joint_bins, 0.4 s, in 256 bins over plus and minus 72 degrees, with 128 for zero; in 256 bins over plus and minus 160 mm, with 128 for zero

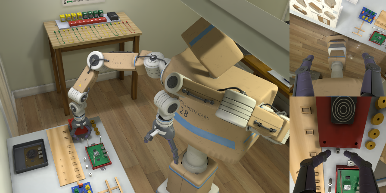R joints 67 71 -121 73 -36 6 -59, 246 -588 853, 0 1 -100, -92 40 0, 33, tips 0 -26 145, 0 24 146. L joints 129 -12 -95 91 -75 37 -74, 284 -21 1233, 0 0 -100, 0 -100 0, 126, tips 0 75 146, 0 -74 147. Torso joints 663. Base. Camera 915 409 2095, -60 -50 -62, -67 74 5

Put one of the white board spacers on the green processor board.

123 124 128 123 132 130 129 46 128 133 128 128 123 127 128 128 128 128 128 128 128 255 128 128 128 128 128 128 128 128 128 128
